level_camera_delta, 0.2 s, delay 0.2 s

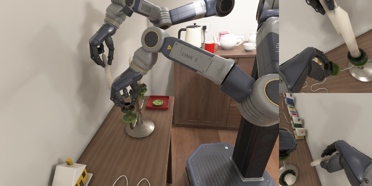R -153 185 612, 0 100 0, -89 0 -45, 11, tips 15 32 125, 24 58 125, 6 58 126, -10 41 61, -21 40 55. L -75 301 492, 0 100 0, 100 0 -6, 20, tips 15 -29 124, 24 -63 125, 6 -65 125, -10 -43 56, -22 -42 51. Base. Camera 1288, -5 48 88, 99 11 0

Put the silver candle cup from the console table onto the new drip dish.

R500500500500500500489t500504499i499498500m500497499r500500500l500500500 L500510499500499500485t501489497i499505498m500505498r500500500l500500500 B500500500
